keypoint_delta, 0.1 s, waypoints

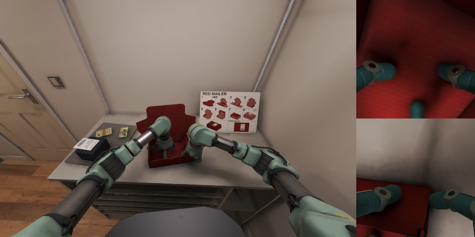R 80 591 409, -3 98 22, -33 20 -92, 34, tips 0 -27 144, 15 17 142, -24 10 144. L -75 618 445, 0 100 1, -90 -1 43, 54, tips 0 36 145, 29 -17 144, -32 -16 145. Base. Camera 634, 0 61 79, 100 0 0

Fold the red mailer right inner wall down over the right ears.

R502503506497501495502499502t500500500i500500500m502501500 L499510498492500501508500493t500503501i505497502m498496502 B500499500
